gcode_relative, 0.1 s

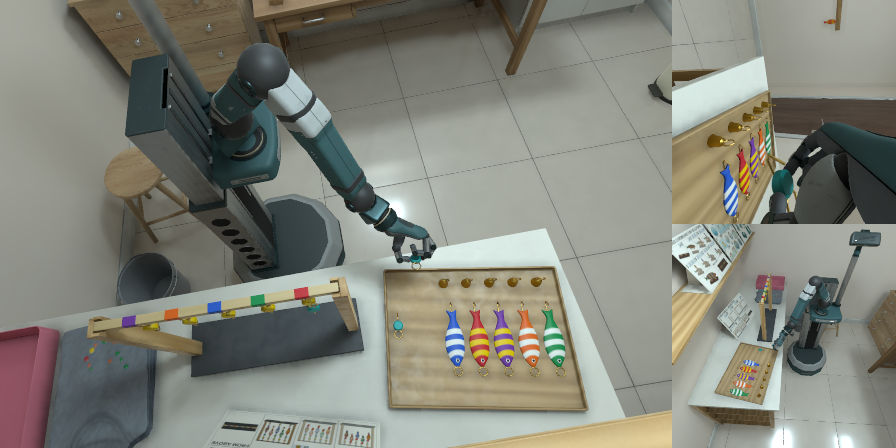R 475 -435 957, 2 -72 -70, 99 -6 9, 13, tips 17 27 106, 17 66 108, 6 44 68. Base. Camera 317 -711 1908, -3 41 -91, 98 -15 -10

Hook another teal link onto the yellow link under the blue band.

G91 G1 X0.0 Y0.0 Z0.0 A0.0 B0.0 C0.0 S10.5
M100 (base) -22.6 0.0 -0.2
